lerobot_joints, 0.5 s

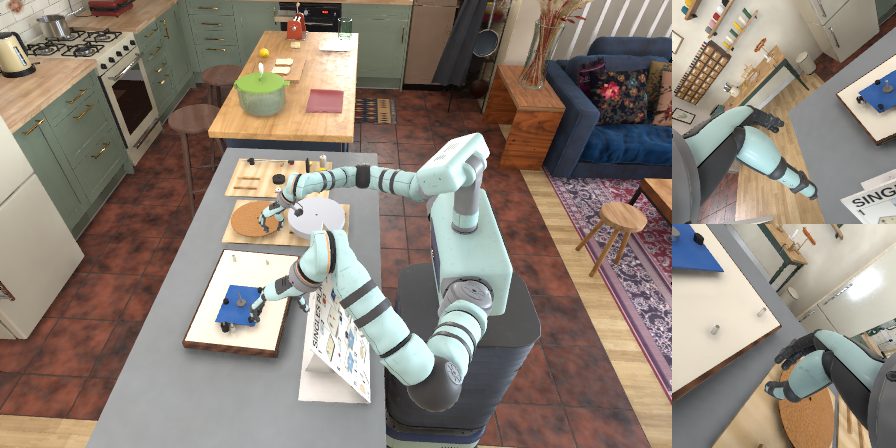R joints 66 51 -38 91 78 -93 65, 631 -209 110, 1 0 -100, 99 12 1, 27, tips 13 19 104, 20 59 106, 5 59 106. L joints 114 89 -62 99 129 -118 87, 496 332 391, 0 -1 -100, -98 -20 0, 81, tips 13 10 103, 18 -89 104, 3 -90 105. Torso joints 211. Base. Camera 365 821 1089, 3 -74 -68, -100 -5 1
{"right_j1.pos": 66.4, "right_j2.pos": 51.2, "right_j3.pos": -37.8, "right_j4.pos": 91.4, "right_j5.pos": 78.4, "right_j6.pos": -92.9, "right_j7.pos": 65.0, "right_grip.pos": 33, "right_thumb_x.pos": 12.7, "right_thumb_y.pos": 19.4, "right_thumb_z.pos": 104.3, "right_index_x.pos": 20.2, "right_index_y.pos": 58.9, "right_index_z.pos": 105.9, "right_middle_x.pos": 5.4, "right_middle_y.pos": 59.1, "right_middle_z.pos": 105.5, "left_j1.pos": 113.9, "left_j2.pos": 89.1, "left_j3.pos": -62.0, "left_j4.pos": 98.9, "left_j5.pos": 128.9, "left_j6.pos": -117.7, "left_j7.pos": 86.9, "left_grip.pos": 100, "left_thumb_x.pos": 12.7, "left_thumb_y.pos": 10.3, "left_thumb_z.pos": 103.3, "left_index_x.pos": 17.8, "left_index_y.pos": -89.0, "left_index_z.pos": 104.3, "left_middle_x.pos": 3.5, "left_middle_y.pos": -89.5, "left_middle_z.pos": 105.3, "t1.pos": 210.9, "forward.pos": 0.0, "left.pos": 0.0, "turn_left.pos": 0.0}

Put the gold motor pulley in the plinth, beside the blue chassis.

{"right_j1.pos": 60.5, "right_j2.pos": 62.5, "right_j3.pos": -34.6, "right_j4.pos": 91.4, "right_j5.pos": 78.1, "right_j6.pos": -95.6, "right_j7.pos": 77.3, "right_grip.pos": 34, "right_thumb_x.pos": 12.9, "right_thumb_y.pos": 19.4, "right_thumb_z.pos": 105.0, "right_index_x.pos": 20.1, "right_index_y.pos": 58.9, "right_index_z.pos": 105.9, "right_middle_x.pos": 5.4, "right_middle_y.pos": 59.3, "right_middle_z.pos": 105.7, "left_j1.pos": 113.9, "left_j2.pos": 89.0, "left_j3.pos": -62.1, "left_j4.pos": 98.9, "left_j5.pos": 128.9, "left_j6.pos": -117.7, "left_j7.pos": 86.9, "left_grip.pos": 100, "left_thumb_x.pos": 12.7, "left_thumb_y.pos": 10.3, "left_thumb_z.pos": 103.3, "left_index_x.pos": 17.8, "left_index_y.pos": -89.0, "left_index_z.pos": 104.3, "left_middle_x.pos": 3.5, "left_middle_y.pos": -89.5, "left_middle_z.pos": 105.3, "t1.pos": 210.9, "forward.pos": 0.0, "left.pos": 0.0, "turn_left.pos": 0.0}
